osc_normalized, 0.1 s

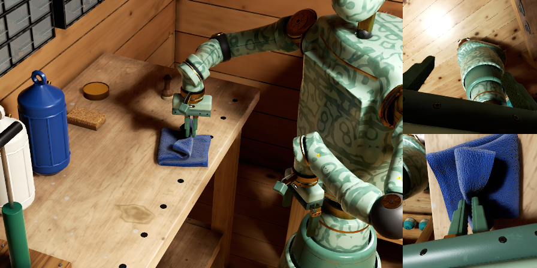R 408 -261 67, 0 0 -100, 90 -44 0, 9. L 294 171 60, 0 0 -100, 0 -100 0, 110. Camera 1058 1177 1152, -35 -74 -57, -91 40 4

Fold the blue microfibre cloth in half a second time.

[0.002, 0.003, -0.039, 0.000, 0.000, 0.000, 0.89, 0.000, 0.000, 0.000, 0.000, 0.000, 0.000, -1.00]
